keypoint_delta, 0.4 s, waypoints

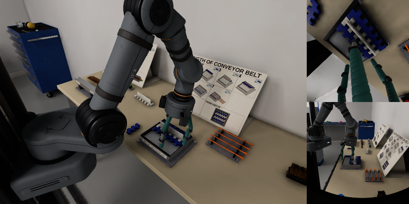R 68 523 522, -14 99 -3, 70 12 71, 96. Base. Camera 589, 0 55 84, 100 1 0

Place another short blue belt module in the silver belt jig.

R469458526509502484499501510 B500500500
